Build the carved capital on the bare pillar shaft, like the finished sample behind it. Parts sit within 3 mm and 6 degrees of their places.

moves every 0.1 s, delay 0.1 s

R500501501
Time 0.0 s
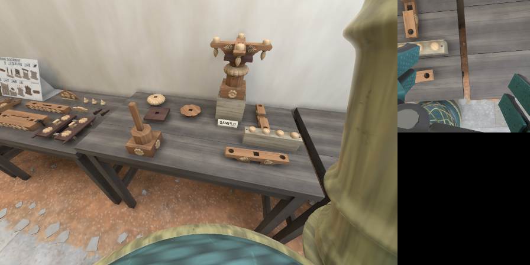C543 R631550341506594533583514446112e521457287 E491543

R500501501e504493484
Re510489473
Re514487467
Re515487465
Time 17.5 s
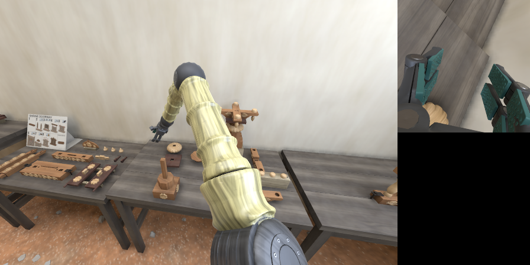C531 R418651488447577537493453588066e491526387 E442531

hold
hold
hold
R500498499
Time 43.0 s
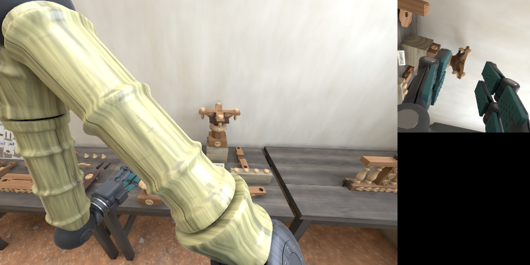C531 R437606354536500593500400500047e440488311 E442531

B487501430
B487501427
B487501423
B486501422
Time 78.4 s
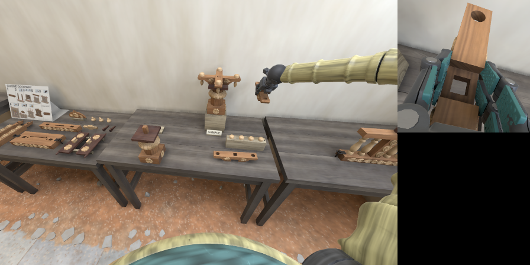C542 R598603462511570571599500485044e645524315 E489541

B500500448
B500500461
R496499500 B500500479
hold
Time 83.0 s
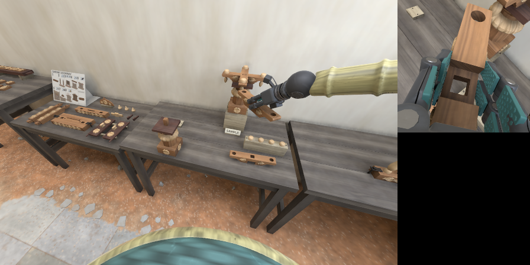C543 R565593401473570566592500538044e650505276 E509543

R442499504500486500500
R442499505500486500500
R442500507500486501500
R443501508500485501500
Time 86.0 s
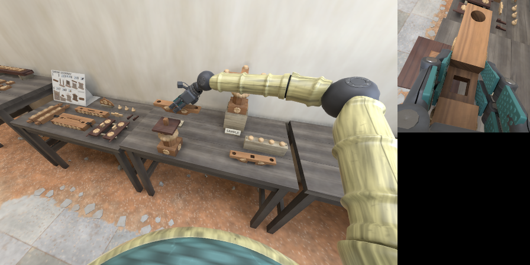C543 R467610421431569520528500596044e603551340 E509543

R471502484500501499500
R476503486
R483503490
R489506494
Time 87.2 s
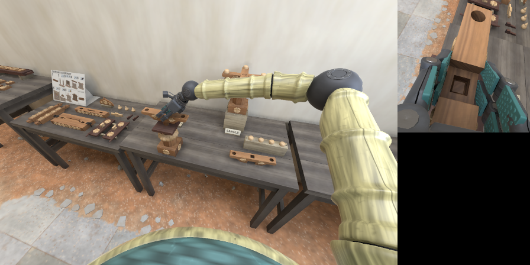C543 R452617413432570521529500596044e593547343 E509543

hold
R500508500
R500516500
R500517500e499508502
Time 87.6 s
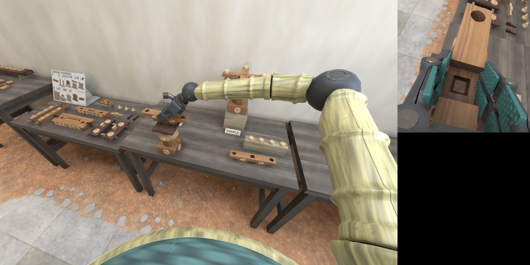C543 R452620413432570521529500596044e593548343 E509543

R500513500e498506502
R500510499e497504502
R500507500e499503501
R500503500e501502500
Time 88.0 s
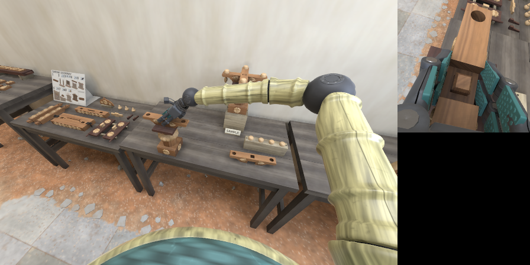C543 R452626413432570521529500596044e592551344 E509543

R500501500500500500514
hold
hold
hold
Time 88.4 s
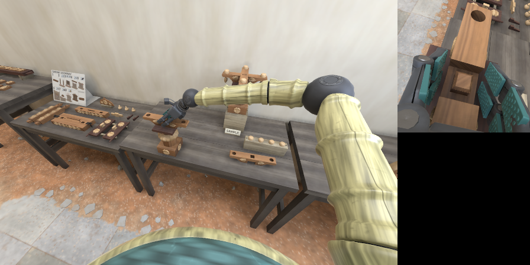C543 R452626413432570521529500596058e592552344 E509543

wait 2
R503493499
R505486498
R508480497e508488495
R510478496e510487494
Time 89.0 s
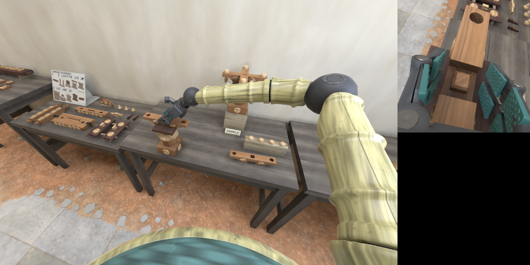C543 R453624413432570521529500596058e594550343 E509543

R516473495e517487491
R525470494e526487487
R539476491e537493483
R549485489500499500516e545498479
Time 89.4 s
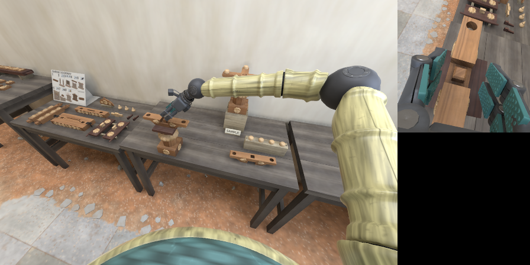C543 R461612411432570521530500596058e601544339 E509543

R553493488e547504477
R554498488499499500500e547510476
R554503489e545512475
R554506489500499500500e544513473
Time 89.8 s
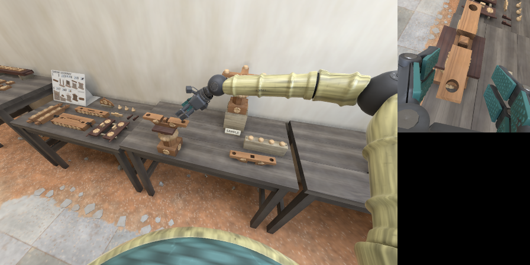C543 R483608406431570521529500596074e622544329 E509543

R554508488500498500500e543515471
R554509488
R553511489
R553513489
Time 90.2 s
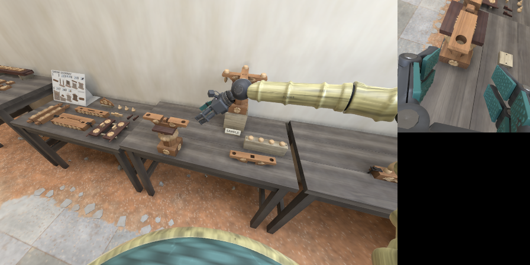C543 R507610401431570520527499596074e640550316 E509543

R553514489499499500500
R552514489
R552516489500499500500
R551516489
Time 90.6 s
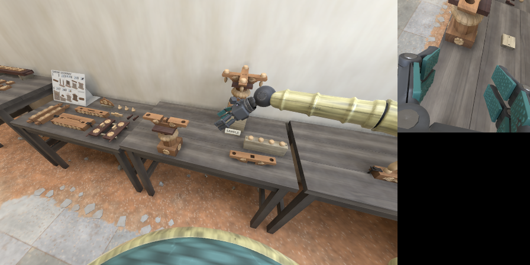C543 R530616395431569519527500596074e656558302 E509543

R551518489
R551518490
R550519490500499500500
R550520490
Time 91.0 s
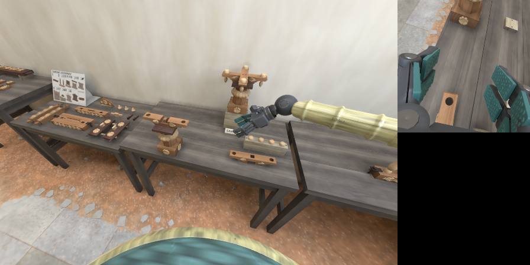C543 R553624391430569519526500597074e667566286 E509543

R550522490499499499500
R549523490
R547524490500499500500
R547525490
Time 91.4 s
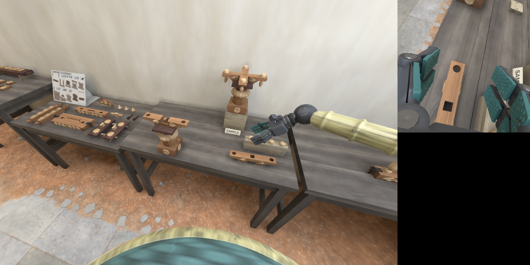C543 R578635385430569518525500597074e675574269 E509543

R546528490
R545529491
R539530492500499499500
R533530493
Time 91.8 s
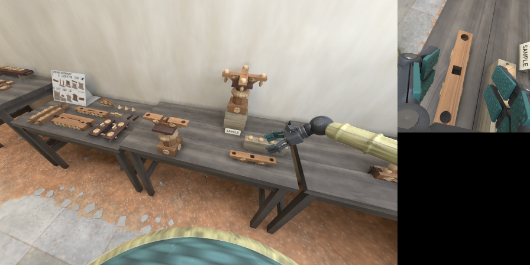C543 R599647381430569518524500597074e678579260 E509543

R525529495
R517527496
R508523498
R501519500
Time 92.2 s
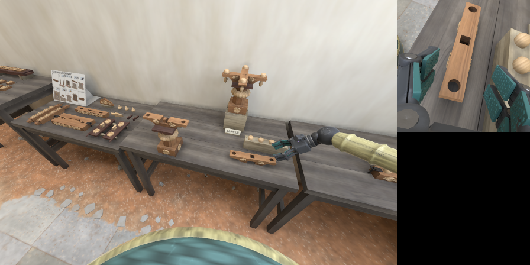C543 R608658379430569517523500597074e679581258 E509543

R499511501
R499504500
R499499500500500500500
hold
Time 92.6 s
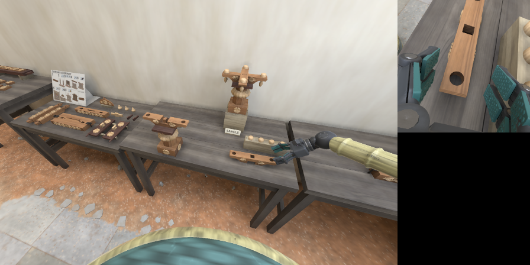C543 R609664379430569517523500597074e678583260 E509543

R499500500
R495506498
R492512497
R491516499
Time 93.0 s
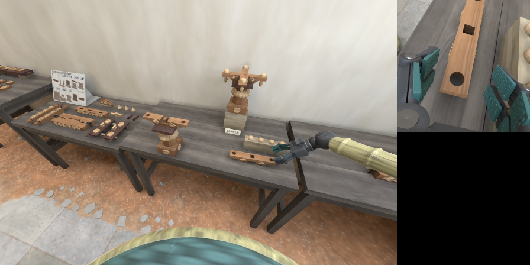C543 R607666378430569517523500597074e678584260 E509543

R492516501
R493516502
R493514501
R494511500
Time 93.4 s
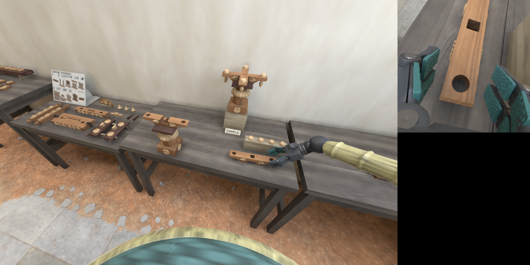C543 R604673379430569517523500597074e677587263 E509543

R496508501
R497506501
R497505500
R498503500
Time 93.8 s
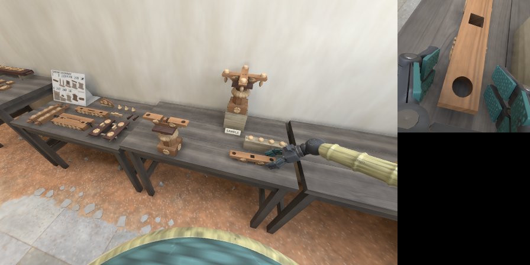C543 R603677379430569517523500597074e676588264 E509543

hold
hold
R499499500500500500460
R499499500500500500460
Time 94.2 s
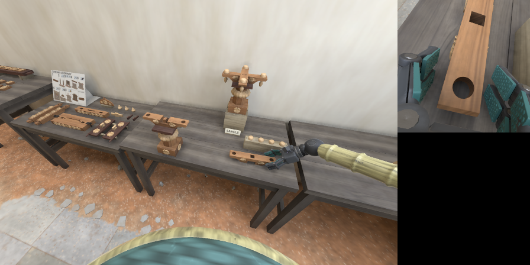C543 R602677379430569517523500597074e676588265 E509543

R500500500500500500460
R500500500500500500460
R500500500500500500490
R499500500500500500490
R499500500500500500490
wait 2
R499489500
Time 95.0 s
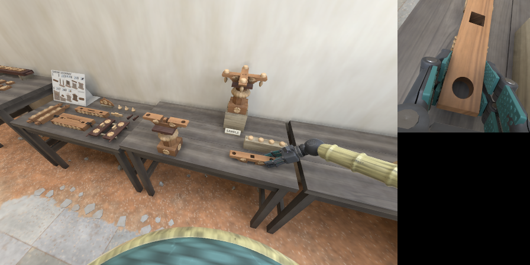C543 R602677379430569517523500597043e676588265 E509543

R497477500
R492464500500500500500
R486458500500502501500
R479454501500506501500
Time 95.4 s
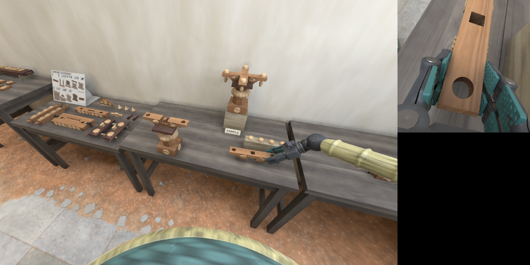C543 R599664379431570518525500597043e677582262 E509543

R472455502500509501500
R466456502500511501500
R462459502500512501500
R460461502500512501500
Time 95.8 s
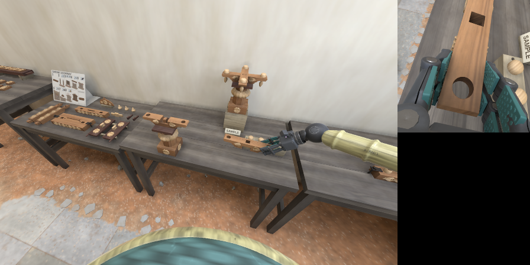C543 R586645381435570529541500591043e678574261 E509543

R458463502500512502500
R456466503500513502500
R455469503500513501500e492475518
R455471502500512501500e489474522
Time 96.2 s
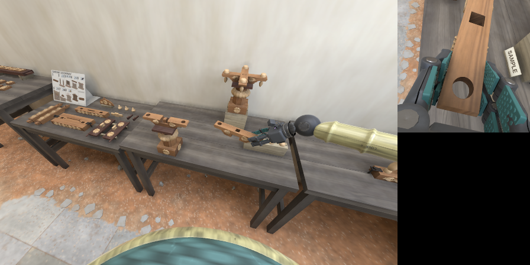C543 R569632382441570540556500583043e676565265 E509543

R456474502500512501500e486473525
R456475502500512501500e484479528
R456477502500512501500e484491530
R455478503501513501500e481494534
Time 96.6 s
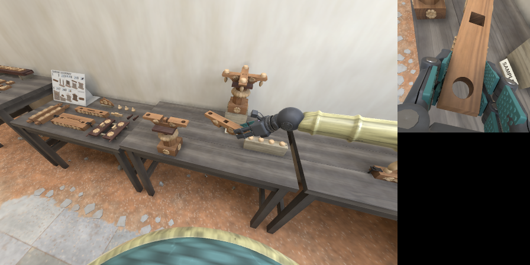C543 R550621383449570550571500571043e670554277 E509543

R452479503501514501500e475491540
R449480503500514501500e469491545
R448480503500514501500
R449482503501514501500
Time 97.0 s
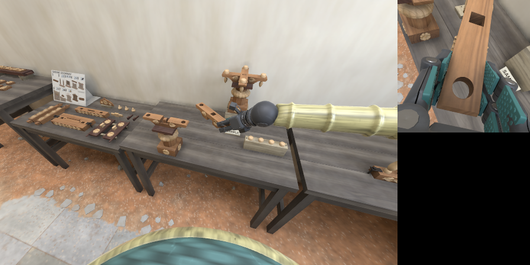C543 R529612385462570560584500554043e659550295 E509543

R448483503501514501500
R448486503501514501500
R447488503501514500500e440489547
R446489503501515500500
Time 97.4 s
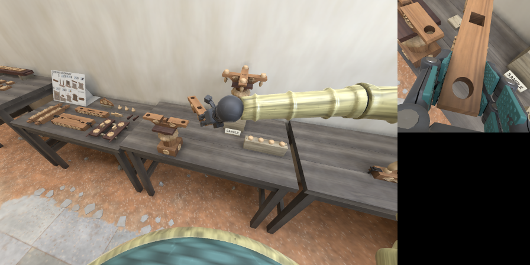C543 R504605387478570568595500531043e632542321 E509543

R446491502500515501500
R446493502500515501500
R447495503501515500500
R447498503501515500500
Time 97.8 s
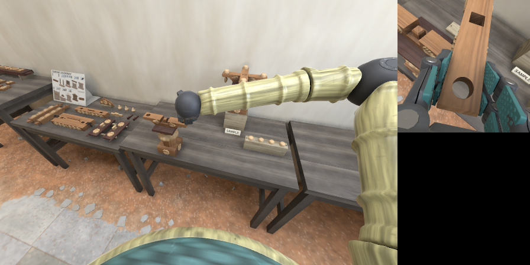C543 R483602388493570571600501510043e609538334 E509543

R446501502501516500500e423501524
R448504502501516500500
R452507502501515500500
R460510502501513500500
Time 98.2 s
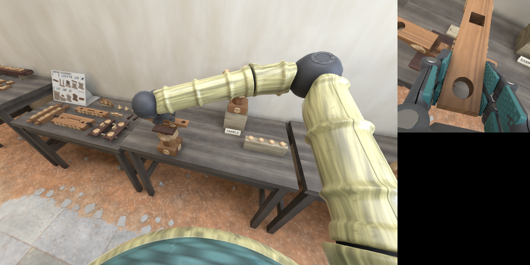C543 R460603389511570570599500484043e576538345 E509543

R469512501501510500500
R478514501501507500500
R486515501
R493511500
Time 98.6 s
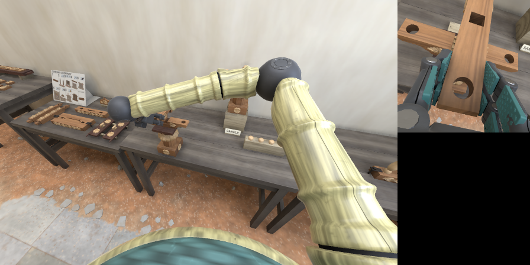C543 R447610390521570568595500470043e552543348 E509543

R498505499
R500500499
hold
hold
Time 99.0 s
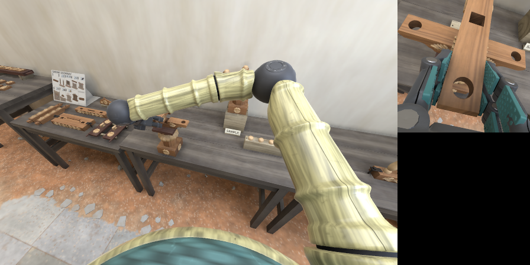C543 R446611390521570568596500471043e551544348 E509543

R501501500502500501500
R501504501503500504500
R501506502503500505500
R502506502503500505500
R501505501503500504500
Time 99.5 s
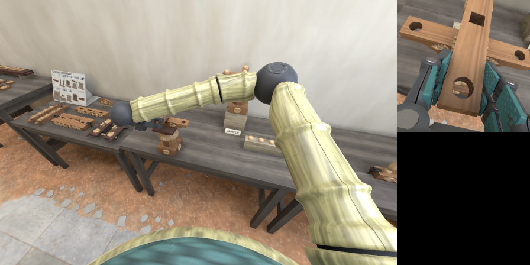C543 R446613391518569570595506471043e553545349 E509543

R500504499
R501502499
R502501499
R502501500500500498500
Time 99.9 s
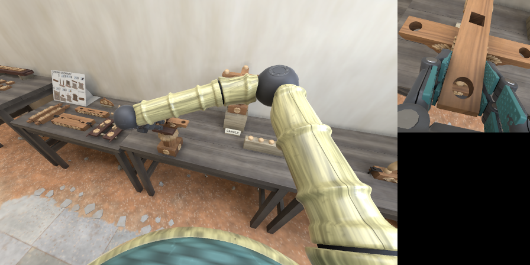C543 R447615391515568572595510471043e556547349 E509543

R500501500499500496500
R498501500499500494500
R497502500499500493500
R497502500499500495500
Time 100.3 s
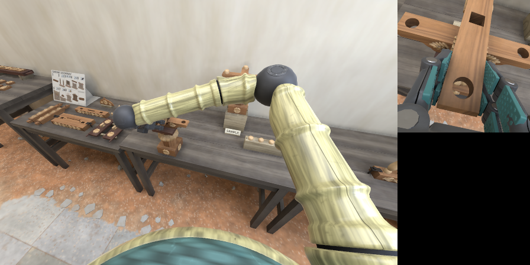C543 R447616391519569570596504471043e553546349 E509543

hold
R500499499501500499500
hold
hold
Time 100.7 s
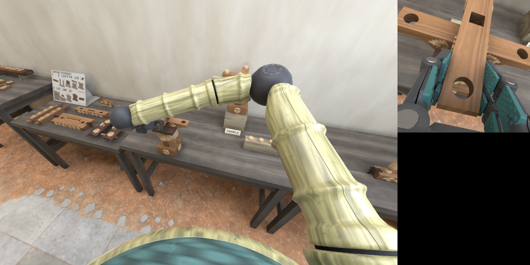C543 R446617391522569569596499470043e550546349 E509543

R500501500499500501500
R501503501497500502500
R502503501495500502500
R501501501495500502500
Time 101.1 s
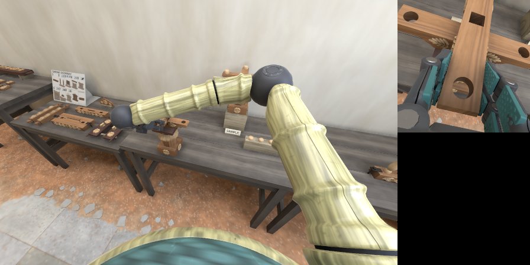C543 R447618391521571567596500470043e551547349 E509543

R501501501497500501500
R501502500499498500500
R500501500500500500500
R498500500501504500500
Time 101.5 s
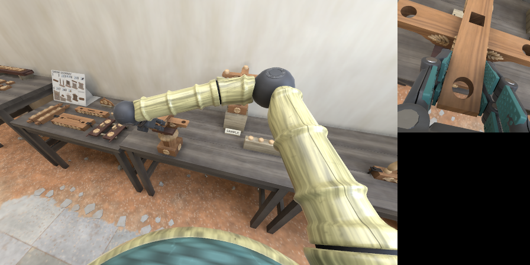C543 R447619392519575563596500472043e554549349 E509543

R497500499
R499500496501500499500
R501501496502498499500
R501504497505498499500
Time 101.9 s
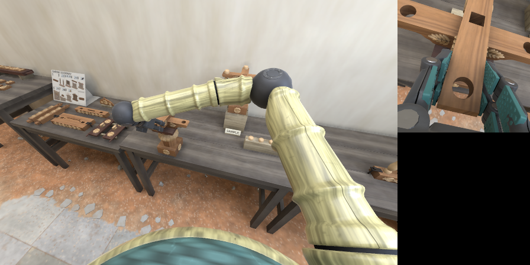C543 R447619391521575563595500469043e552549349 E509543

R500506498506500498500
R499506498505501498500
R499504499504500499500
hold
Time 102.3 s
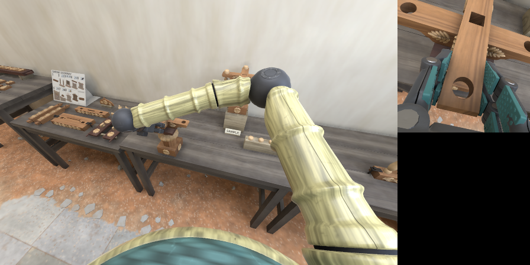C543 R447622390522570568595500470043e550549349 E509543

hold
hold
R500500499
R500505499
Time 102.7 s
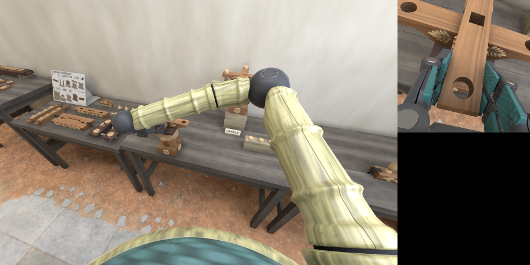C543 R446622390521569569596500470043e550549349 E509543

R500510499
R500510500
R500507500500501500500
R500503499
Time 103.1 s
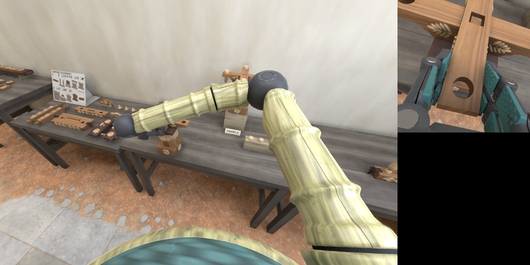C543 R446626390521569569595500470043e549551350 E509543

hold
hold
R500500500500501500522
hold
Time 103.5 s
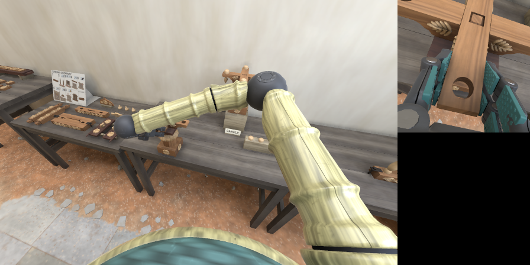C543 R446627390522569569595500470046e549551350 E509543

hold
R500500500500500500500
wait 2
R499493497
R498486494
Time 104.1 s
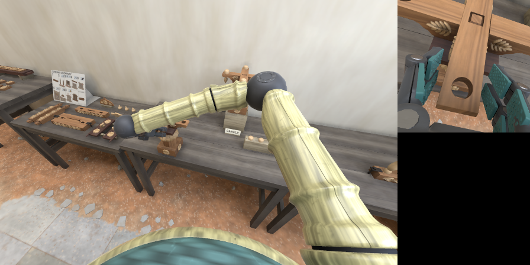C543 R446627390522569569595500470066e549551350 E509543

R498482492
R499479491
R504472491
R512467492500499500500
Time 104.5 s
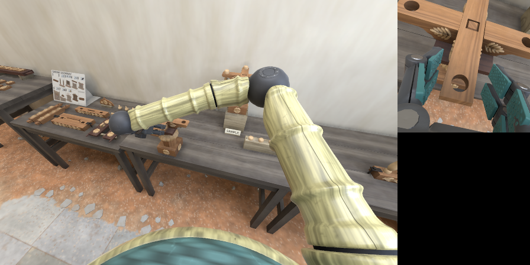C543 R446619387522569569595500470066e549547349 E509543

R528471496499496500500
R544480501499494500484
R553489505499494500500
R554496507499494500500
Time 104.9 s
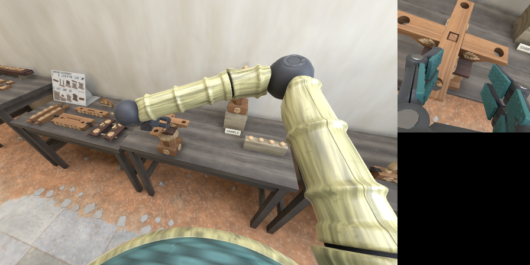C543 R457607385518570570597500475060e564539347 E509543

R552500508499494500500
R553502509499494500500
R553504509499495500500e560507483
R553506509499495500500
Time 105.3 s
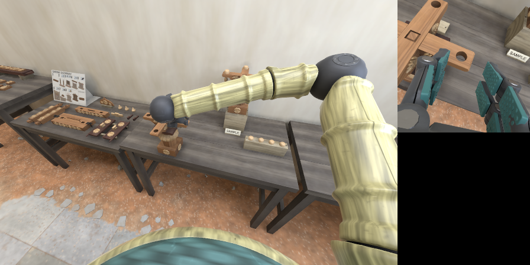C543 R481607388511571570599500484050e591538341 E509543

R552509510499495500500
R552509510499494500500
R551511509499494500500
R552512510500495500500
